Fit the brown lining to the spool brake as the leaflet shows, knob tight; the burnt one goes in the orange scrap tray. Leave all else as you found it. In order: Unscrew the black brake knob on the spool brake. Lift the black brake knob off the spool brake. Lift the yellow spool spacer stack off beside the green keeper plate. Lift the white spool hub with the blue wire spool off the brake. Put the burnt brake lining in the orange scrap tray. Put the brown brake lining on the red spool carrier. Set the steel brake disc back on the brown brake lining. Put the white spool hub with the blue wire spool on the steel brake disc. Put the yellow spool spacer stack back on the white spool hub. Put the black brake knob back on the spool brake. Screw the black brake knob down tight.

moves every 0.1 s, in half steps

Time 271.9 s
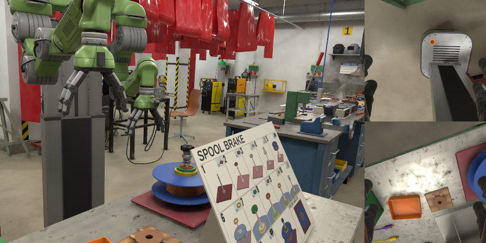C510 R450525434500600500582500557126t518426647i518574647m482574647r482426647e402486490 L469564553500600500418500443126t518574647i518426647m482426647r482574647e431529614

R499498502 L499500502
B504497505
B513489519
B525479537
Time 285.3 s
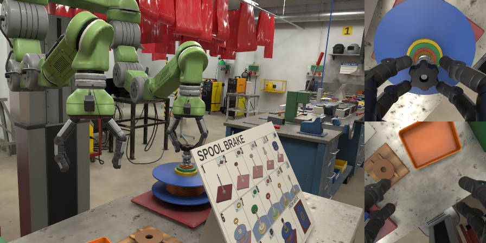C510 R458548397503600491404500473084t518450647i518550647m482550647r482450647e408506459 L509554460500600500401500515035t519525647i518474647m482473647r482525647e471520521

L500496503500568500500i500499500r500502500
L498498504500590500500i500501500
L500498503500604500500r500499500
L500498503500610500500i500501500
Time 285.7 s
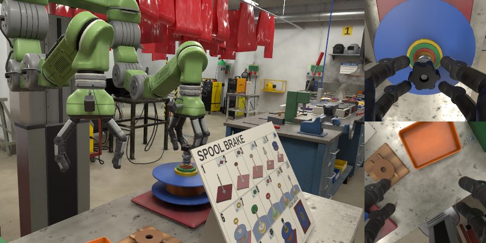C510 R458548397503600491404500473084t518450647i518550647m482550647r482450647e408506459 L510554460500600500422500563037t519526647i518473647m482474647r482526647e470517522

L500498503500612500500
L500498503500612500500
L500498503500612500500
L498500504500612500500
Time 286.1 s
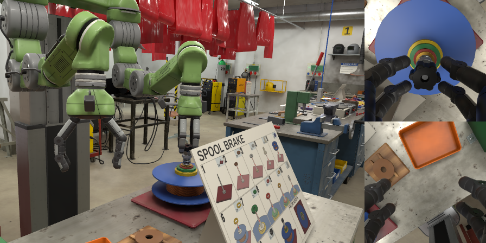C510 R458548397503600491404500473084t518450647i518550647m482550647r482450647e408506459 L510554460500600500495500600037t519526647i518474647m482474647r482526647e470514523

L498498504500612500500
L500498503500612500500
L500498503500610500500
L500498503502610499500
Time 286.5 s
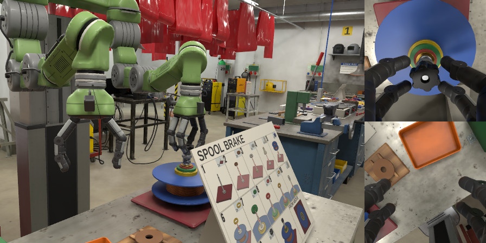C510 R458548397503600491404500473084t518450647i518550647m482550647r482450647e408506459 L510554460500600500577500564037t519526647i518474647m482474647r482526647e470510524

L500498503500612500500
L500498503500612500500
L498498504499612498500
L497498502499612498500
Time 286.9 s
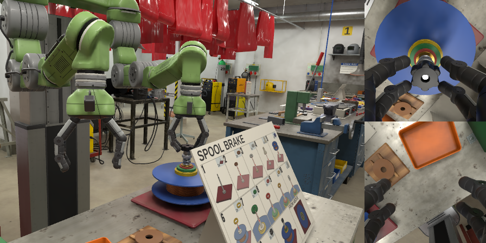C510 R458548397503600491404500473084t518450647i518550647m482550647r482450647e408506459 L510554460500600500599500485037t519526647i518474647m482474647r482526647e469506524

L500500503500612500500
L500498503500612500500
L500498503500612500500
L498500504500612500500e500498497
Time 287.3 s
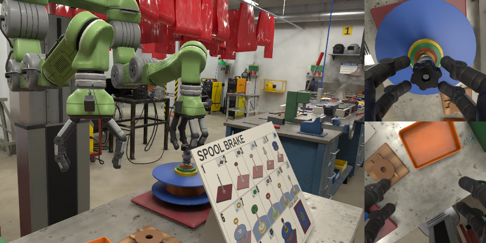C510 R458548397503600491404500473084t518450647i518550647m482550647r482450647e408506459 L510554460500600500555500417037t519526647i518474647m482474647r482526647e469502525

L500498503500612500500
L500498503500612500500e500500497
L500496503499612498500e500502497
L498500504499612498500e502502499
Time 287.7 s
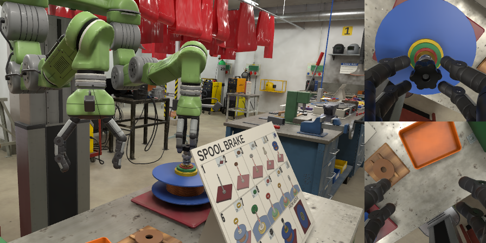C510 R458548397503600491404500473084t518450647i518550647m482550647r482450647e408506459 L510554460500600500476500403037t519526647i518474647m482474647r482526647e469503525

L500498503500614500500e502500496
L500500503500614500500
L500500503500610500500t500496500i500503500m500503500r500497500
L500498503500604500500t500490500i500508500m500508500r500491500
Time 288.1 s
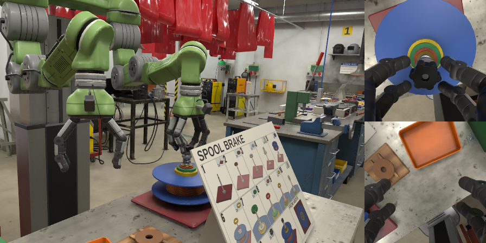C510 R458548397503600491404500473084t518450647i518550647m482550647r482450647e408506459 L510554460500600500412500453035t519525647i518474647m482474647r482525647e468501525

L500498503500592500500t500497500i500506500m500505500r500495500
L497498502500556500500t500495498i500507498m500508498r500492498
L497498502500520500500t500490496i500514495m500514495r500486495
Lt500485494i500521492m500520492r500480492
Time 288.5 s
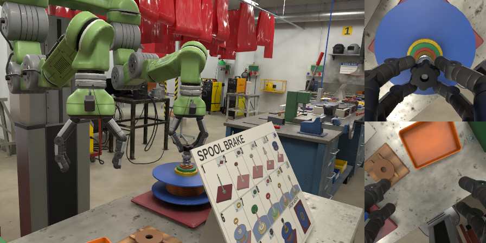C510 R458548397503600491404500473084t518450647i518550647m482550647r482450647e408506459 L510554460500600500400500496021t519516645i518480646m482484645r482517646e468499525

Lt500490496i500517494m500513495r500485494
L500496503500494500500t499495498i500515495m500509497r500487495
L497496502500460500500t499494498i500516494m500509497
L497496502499424498500t499495499i500514495m500507498r500491497
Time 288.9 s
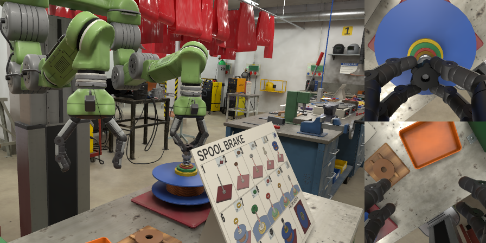C510 R458548397503600491404500473084t518450647i518550647m482550647r482450647e408506459 L510554460500600500401500484015t519512644i518482646m482488644r482513645e468499525

L497496502499400498500t499496498i500513495m500506497r500492497
L497496502498390501500t499494497i500515494m500508496r500490496
L497496502498388501500t500493497i500517494m500510496r500488495
L498496504500388500500t500492497i500518493m500511496r500487495
